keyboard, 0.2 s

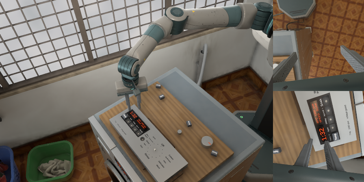R -87 961 725, -1 100 0, -98 -1 -17, 34. L 523 782 418, 0 100 0, 65 0 -76, 128. Camera 1049, -6 76 65, 100 8 0

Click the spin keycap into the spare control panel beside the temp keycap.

R> d29 w21 e16
